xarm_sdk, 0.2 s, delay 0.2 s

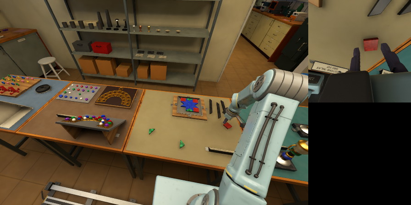R 565 -187 53, 1 0 -100, 66 -75 0, 46. Base. Camera 20 198 702, 70 12 -71, 17 -99 0
arm.set_servo_cartesian([564.9, -186.6, 52.9, 179.8, -0.4, 41.2])
arm.set_gripper_position(548)
base.move(0.0, 0.0, 0.0)

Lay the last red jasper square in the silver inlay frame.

arm.set_servo_cartesian([557.7, -202.7, 42.9, 180.0, 0.2, 37.0])
base.move(0.0, -0.2, 0.0)
